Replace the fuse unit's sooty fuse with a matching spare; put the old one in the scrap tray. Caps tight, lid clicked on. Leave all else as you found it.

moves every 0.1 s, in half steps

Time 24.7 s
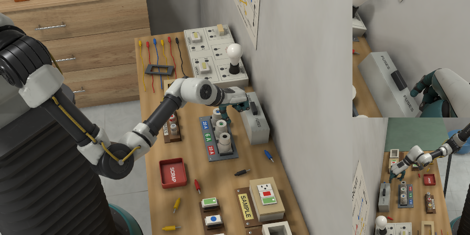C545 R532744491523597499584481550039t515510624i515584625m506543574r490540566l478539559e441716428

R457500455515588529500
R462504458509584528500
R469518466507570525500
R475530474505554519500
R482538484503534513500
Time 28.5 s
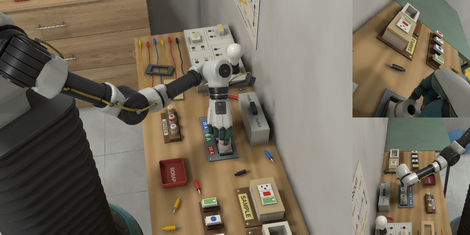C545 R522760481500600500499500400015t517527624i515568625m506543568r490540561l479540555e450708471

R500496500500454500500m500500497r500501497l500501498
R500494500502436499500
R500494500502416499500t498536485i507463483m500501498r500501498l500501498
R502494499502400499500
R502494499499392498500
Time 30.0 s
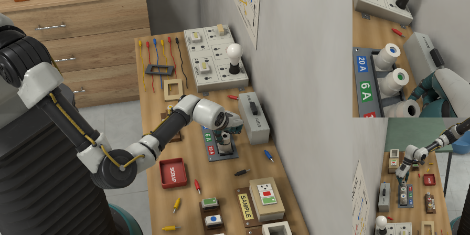C545 R522760481500600499554501584016t514526624i515568625m506545563r490543556l478542551e446707412

R502496499501416502500
R502496499501418502500
R502496499501418502500
R502496499501412502500
R502496499500404500500
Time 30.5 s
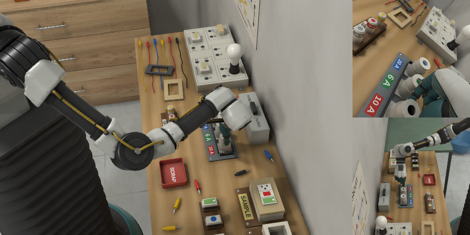C545 R522759481501600500482500598016t515526624i516568625m506545563r490543556l478542551e457702422

R500496500500404500500
R501496502498410501500
R498496501500434503500
R498494501500466503500
hold
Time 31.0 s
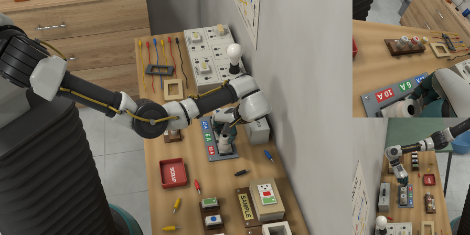C545 R523759481500600501432500573016t516526624i516568625m506545563r490543556l478542551e467697445

hold
R497496500500500500500
hold
hold
hold
R498496501498504501500t502532488i505468487
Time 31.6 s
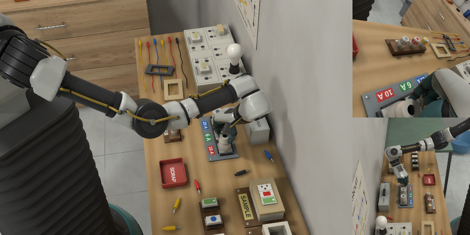C545 R523759481501600501432500573016t515526624i516568625m506545563r490543556l478542551e467697446

R500496503498506501500t501514496i502486496
R500496503498510501500t500499500i500501500
R498496501500518500500t500497500i501502500
R498496501500548500500t499495500i500504500
R497496500500576500500t499491500i500508500m500499504r500498504l501498502
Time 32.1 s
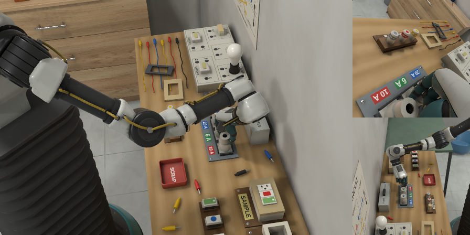C545 R523759482501600499451501587022t516522624i516573625m506545563r490543556l478542551e464699440

R493496498501592502500t499493500i499508500m500500506r500499503l500499503
R493496498501596502500t500497500i500502500m500500506r500498507l501498506
R494496499501594502500i500498500m500500506r500499504l500499504
R495498504502590499500m500499505r500500504
R495498504502586499500r500500502l500500502
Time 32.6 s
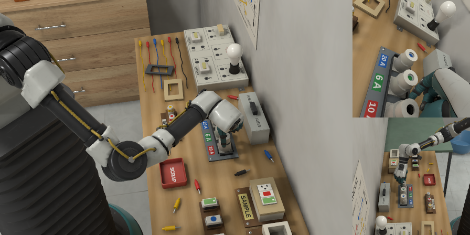C545 R523759481500600499530501595028t515517624i515576625m506544573r490541563l478540557e453703415

R497498502502584499500r500500502
R498498501502584499500m500500501r500500502
R498498501500586500500r500500502l501500501
R498498501500592500500r500499501
R498498501499600498500
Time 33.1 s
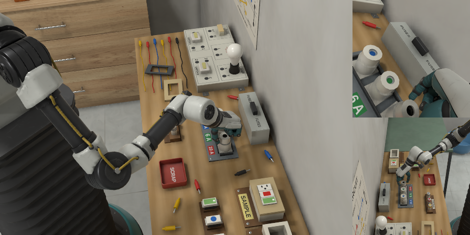C545 R523759481500600501588500547028t515517624i515576625m506544574r490541566l479539559e441712416

R498500501497608500500l500500501
R498500501498612501500
R500500503498614501500
R498500501497614500500
R498500501496616501500
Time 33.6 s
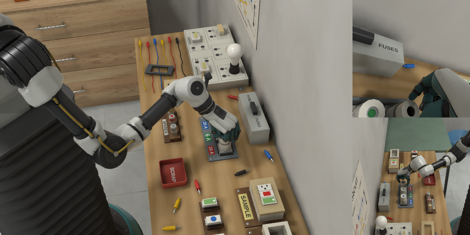C545 R523759481501600502588500452028t515517624i515576625m506544574r490540566l479539560e435722443

R497498502497616502500
R497498502497616502500
R496498501497614502500
R496496501498606501500
R496494501498594501500
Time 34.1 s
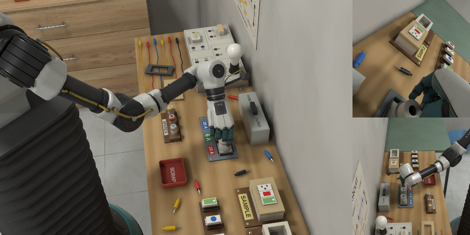C545 R523760482501600501517500401027t515518624i515576625m506544574r490540566l479539560e447712468

R494494499500560503500
hold
hold
hold
hold
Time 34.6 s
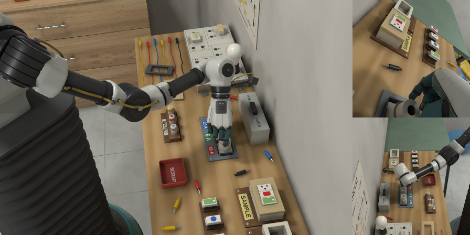C545 R523759481500600500491500400028t515518624i515576625m506544574r490540566l479539560e452706472

hold
hold
R497496500
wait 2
Rt500505500i500495500
R498496497500496500500
Ri500495500
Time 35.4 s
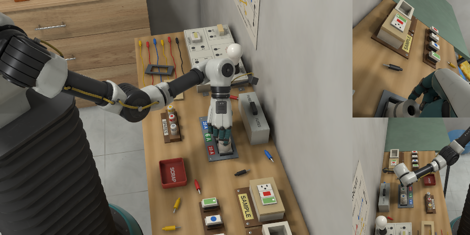C545 R523759481500600500492500400021t515522624i516572625m506544574r490540566l479539560e452706472

R497496500499494498500t500503500i500495500
R497496500499494498500t500503500i500495500
R497496500500494500500t500499500i500499500
R497496500500486500500t500505499i500494498m500500499l500500499
R497496500500472500500t500512497i501487496m500500497r500500497l500500497
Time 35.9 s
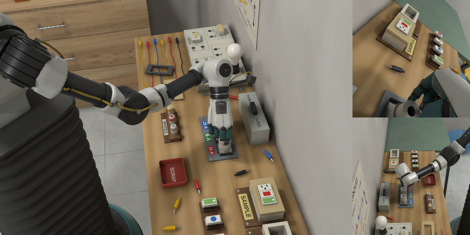C545 R523759481500600500501500400019t515523624i515568625m506544574r490540566l478539559e451708471

R496496501500444500500t501517496i502483495l501500497
R497496500500416500500m500500497r500500497
R497496500500398500500t500510498i502489498m500500497r500500497l501501498
R497496500502392499500t500512498i502487497m500500497l501500498
R497496500502388499500t499514497i502486496m500500497r500500497l500500498
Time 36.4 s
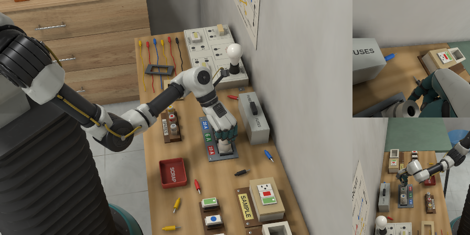C545 R523759481500600500573500431017t516524624i515568625m507544569r490540561l479540555e439719456

R497496500500388500500t499516496i502484495m500500497r500500497l500500498
R497496500500388500500m500500497l500500498
R497496500502388499500m500500497r500501498l500501498
R496496498502388499500m500500497r500501498l500501498
R496496498502388499500
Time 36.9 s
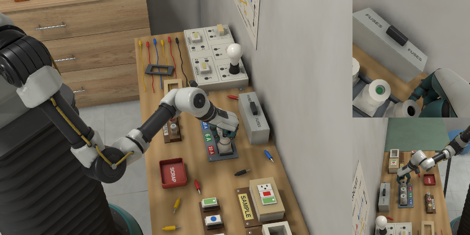C545 R523759481500600499597500524017t516524624i515568625m507544564r490541557l478541552e436719428

R499496498501396502500
R499496498501402502500m500501499r499501499l500501499
R499496498501408502500
R499496498501412502500
R500496497501418502500r500502500
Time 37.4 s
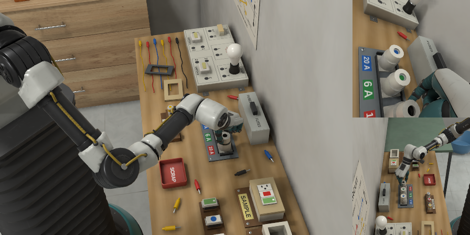C545 R522759481500600499553500585017t516525624i515568625m507545563r490542556l478542551e447706412

R500496497501418502500
R500496497501418502500
R500496497500416503500
R500496497500408503500
R502496499498402501500
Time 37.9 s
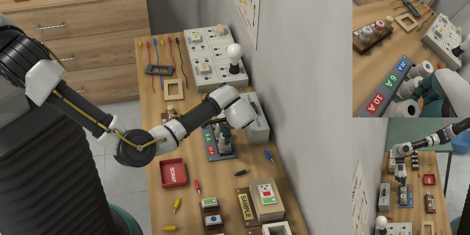C545 R522759481501600500472500596017t516525624i515569625m507545562r490543556l478542551e459702424

R502496499500408500500t498514497
R500496500500422503500
R499494498500450503500
hold
hold
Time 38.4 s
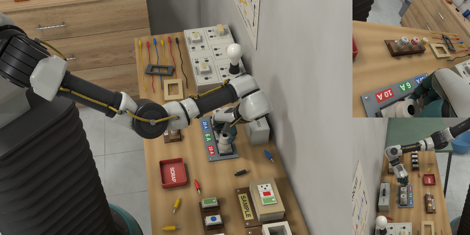C545 R523759481500600501432500573017t517526624i515569625m507545562r490543556l478542551e467697445

Rt496513496
hold
R497496500500500500500
hold
R498496501i503482495
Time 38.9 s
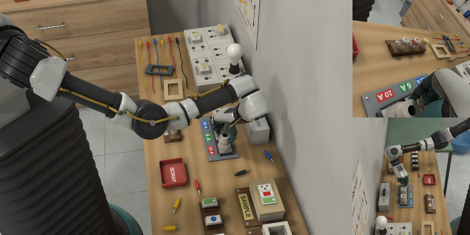C545 R522759481501600501431500573017t515525624i515569625m507545562r490543556l478542551e466697445

hold
R498496501500504500500t499508498i502489498
R500496500498508501500t500502500i500498500
R500496500498526501500t500499500i499502500
R502496499498558501500t500497500i499504500
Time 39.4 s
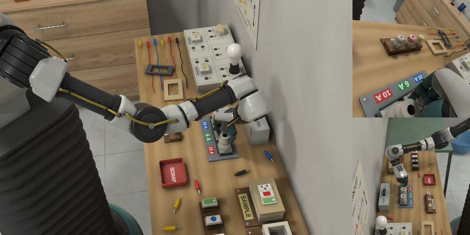C545 R523759481501600500441500581020t515523624i515571625m507545562r490543556l478542551e466698443

R499496498500584500500t500496500i500504500
R496496498500594500500i500502500
R494494499501596502500m500500501r500499501l500500501
R496494501501594502500t500498500i500501500m500499505r500498503l500498504
R496496501503588500500m500498507r500499503l500499503
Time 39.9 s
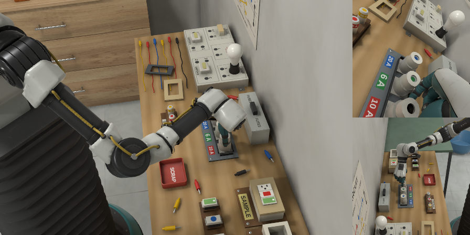C545 R523759481500600499517501599025t515519624i515574625m507544566r490542558l478541553e455702417

R497498502502584499500t500498500i500501500m500498507r500499507l501498505
R498498504502584499500i500501500m500500506r500499505l501500503
R500496503502582499500r500499505l500500503
R498496501502584499500m500501503r500500502l500500502
R500498500500594500500r500500502
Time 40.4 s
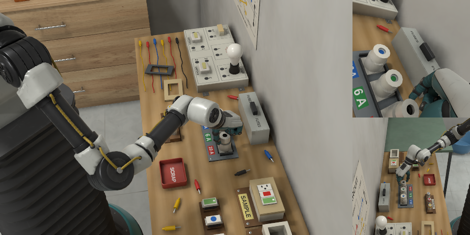C545 R522758481500600501579500561027t515518624i515576625m507544574r490541565l478540558e443709412

R500500500498602501500
R501500502497610500500l501500501
R500500503497614500500
R500498503497616500500
R498498501497616500500l500499501
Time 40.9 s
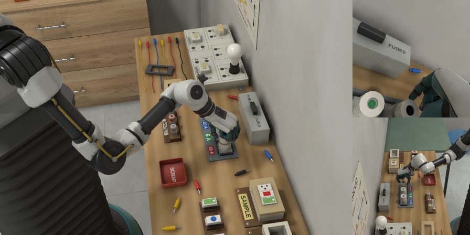C545 R523758481500600501595500469027t515518624i515576625m507544574r490541566l479540559e434722437

R498498501498616501500
R498498501498616501500
R498496501498616501500
R497496502498614501500
R496496501497606502500
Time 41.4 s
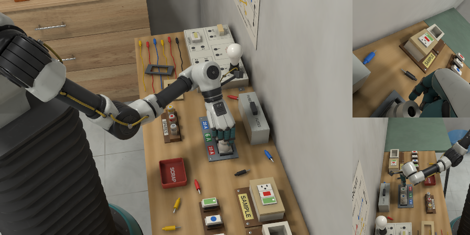C545 R523759481501600501525501403027t515518624i515576625m507544574r490540566l479539560e444715464

R496496501497594502500
R494494499498558501500
hold
hold
hold
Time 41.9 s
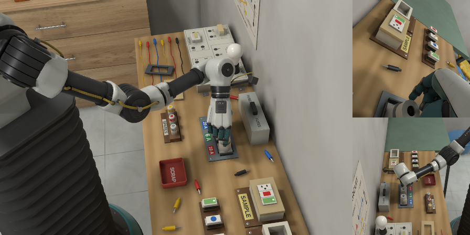C545 R522759481500600500491500400027t515518624i515576625m507544574r490540566l479539560e452706472

hold
R498496501t500504500i500495500
R500496503500496500500
R498496501500494500500t500504500i500495500
R497496500500494500500t500503500i500495500
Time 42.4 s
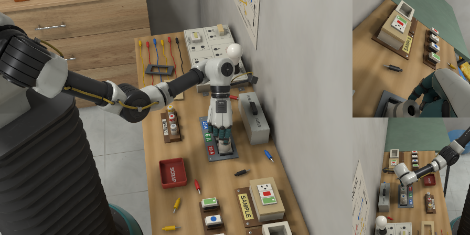C545 R523759481500600500493500400021t515522624i515571626m507544574r490540566l479539560e452706472

R497496500500496500500t500503500i500495500
R497496500500494500500t500503501i500499500
R497496500500486500500t500502500i500496499
R497498500500472500500t501508498i502489497m500500498r500500498l500501498
R497498500500444500500t501515496i502483495m500500497r500500497l501500497
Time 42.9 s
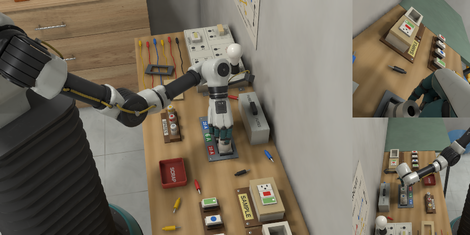C545 R523759481500600500509500400018t515524624i515569625m507544573r490540565l478539559e450709470

R497496500500416500500t501516496i503482495m500500497r500500497l501500497
R497496500502398499500t501516496m500500497r500500497l501501497
R497496500502392499500m500500497r500500497l501500497
R497496500499388498500m500500497r500500497l500500498
R497496500499388498500m500500497r500500497l500500498
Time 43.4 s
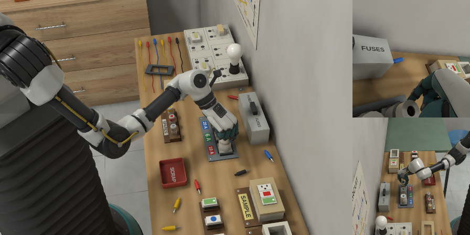C545 R523759481500600499585500447017t516524624i516568625m507544568r490540560l479539554e437721451

R497496500500388500500
R497496500503388500500m500500497r500501497l500501498
R497496500503388500500
R497496500500390500500t500516496m500500497
R497496500500396500500m500501498r500501499l500501499
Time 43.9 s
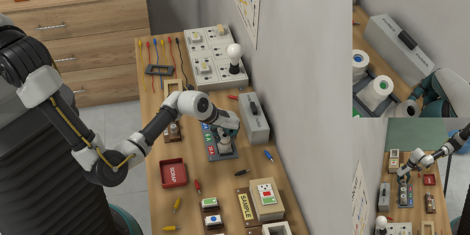C545 R523758481500600499591500542017t516524624i516568625m507544564r490541557l479541552e438717422

R497496500501402502500
R499496498501410502500
R499496498501414502500r499501499
R500496497501416502500
R500496497500418503500
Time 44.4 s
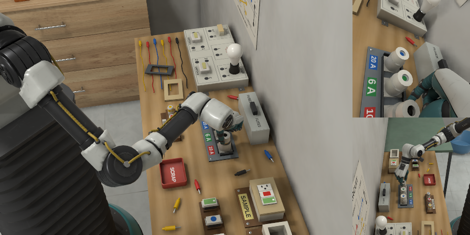C545 R522758481501600499534500594017t515524624i516568625m507545563r490542556l478541551e450704412

R500496497500418503500
R500496497500416503500
R500496497500408503500
R500496497500402503500
R500496497500406503500
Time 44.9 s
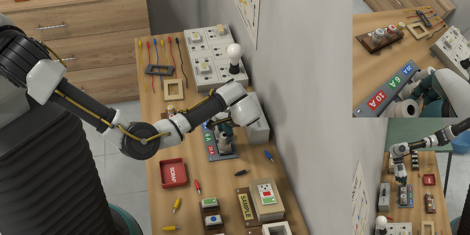C545 R523758481501600500456500590017t516525624i516569625m507545563r490542556l478541551e461701430

R499496498500420503500
R497496500498452501500
R497496500498480501500
hold
hold
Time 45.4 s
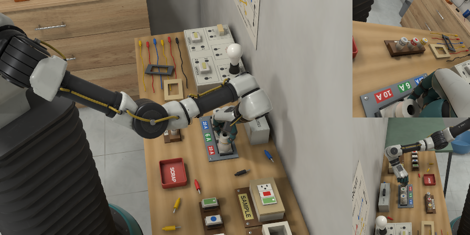C545 R523758481500600501432500573017t517525624i516569625m507545563r490542556l478541551e467697445

R497496500500500500500
hold
hold
hold
R497496500498508501500t499512497i501484496
R499496498498518501500t499505499i500493499
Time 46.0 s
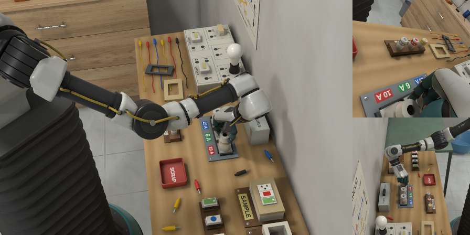C545 R523758481501600501433500574017t517525624i516569625m507545563r490542556l478541551e466697445

R500496497498548501500t500499500i500501500
R500496497498578501500t501497500i501503500
R498496497498594501500t501495500i501504500
R496496498501598502500t500495500i500504500m500499504r500500503l500499502
R496496501503596500500t499496500i499504499m500500506r500499504l501498505
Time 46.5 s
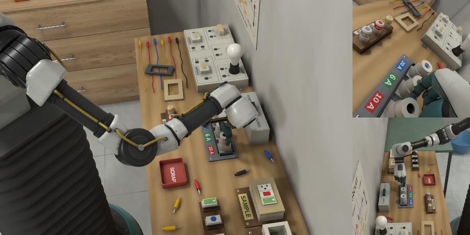C545 R523758481501600499480501598023t517521624i516573626m507545563r490542556l478541551e458701422

R494496502503588500500i499502500m500500506r501497504l500499504
R497496502501584502500t499499500m499500506r500499505
R497496502500584500500m499499505r500499505l500500502
R500496503502586499500r500501503
R498498501502588499500r500500502
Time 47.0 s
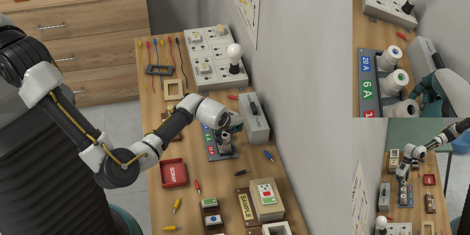C545 R522758481500600500560500580027t516518624i515576626m506544573r490540564l478540557e446706411

R500498500500594500500m500500501r500500502l500500502
R498498501500600500500
R500498503499608498500
R500500500497614500500l501500501
R500500500498618501500
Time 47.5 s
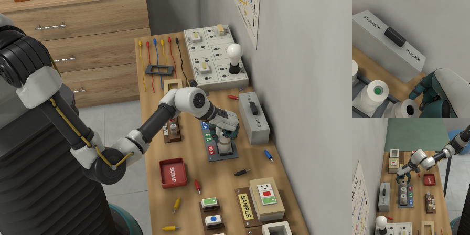C545 R523758481500600501600500503027t516518624i515576626m506544574r490540566l478540559e435720429

R498498501498616501500l501499501
R500498503498616501500
R500498503498616501500
R498498501497616502500
R496498501497616502500
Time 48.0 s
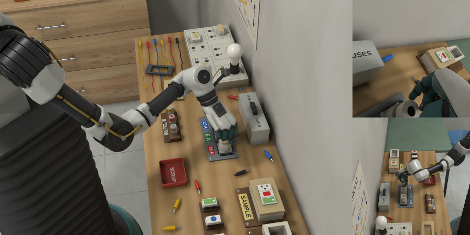C545 R523758481500600501555501417027t516518624i515576626m506544574r490540566l479539560e440718459

R496496501497608502500
R496494501498598501500
R497492500498564501500
hold
R494496499498506501500
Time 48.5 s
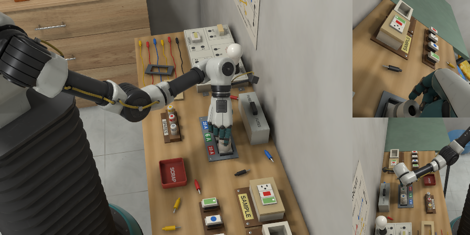C545 R523758481500600500491500400027t516518624i515576626m506544574r490540566l479539560e452706472

hold
R496496501500500500500
Rt499504501i499494500
R497496500500496500500
R497496500500494500500t500504500i500494500
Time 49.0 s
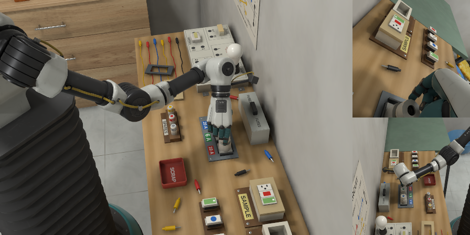C545 R523758481500600500491500400022t515521625i515572626m506544574r490540566l479539560e452706472

R497496500t500505500i500493500
R497496500500496500500t500505500i500493500
R497496500500494500500t500501500i500497500
R497496500502490499500t500506499i501492498m500500499r500500499l500500499
R497496500502484499500t501513497i502486496m500500497r500500497l500500497
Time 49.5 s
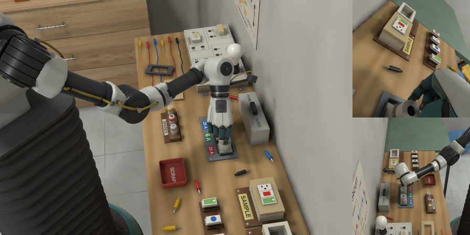C545 R523758481500600500495500400019t515523625i515569626m506544574r490540566l479539560e451707471

R498496501500466500500t501518495i503481494l501500497
R498496501500434500500m500500497r500500497
R498496501500410500500t501519495i503480494m500500497r500500497l501501497
R497496500500394497500m500500497r500500497
R497496500502390499500m500500497r500500497l500500498
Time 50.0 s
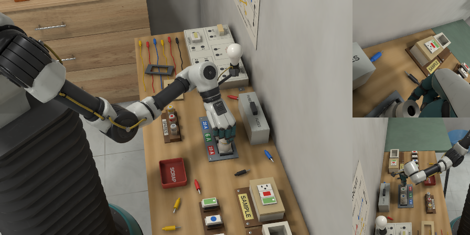C545 R523758481500600500555500416016t515525624i515568626m506544569r490540561l479540555e441718459

R497496500500390500500m500500497r500500497l500500498
R497496500500388500500
R497496500500388500500m500500497r500501497l500501498
R497496500502388499500
R497496500502388499500
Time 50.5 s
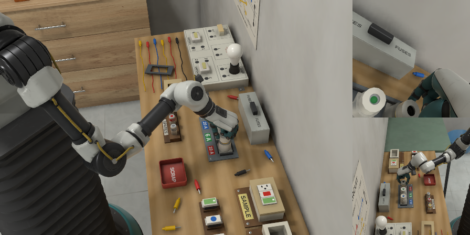C545 R523758481500600499600500500016t516524625i515568626m506544564r490541557l479540552e435720432

R497496500500390500500m500501498r499501499l500501499
R497496500501400502500
R497496500501404502500
R499496498501412502500t500518495r500502499
R499496498501416502500
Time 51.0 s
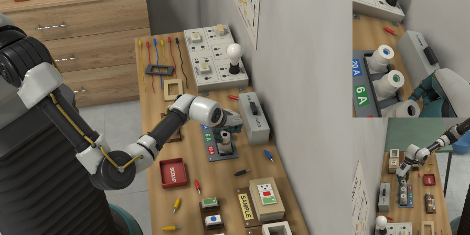C545 R522758481501600499562500578017t516525624i515568626m506545562r490542556l478541551e446707412

R499496498500418503500
R500496497500416503500
R500496497500418503500
R500496497500414503500
R500496497500406503500
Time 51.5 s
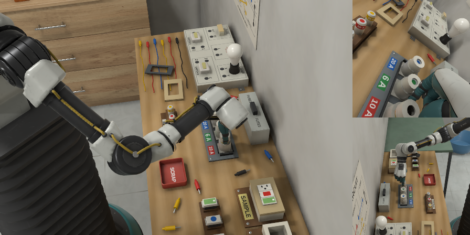C545 R523758481501600499493501600017t516525624i515568626m506545562r490543556l478541551e457701420

R500496497500404503500
R499496498500410503500
R499496498500428503500
R497494500498460501500
Rt498517495
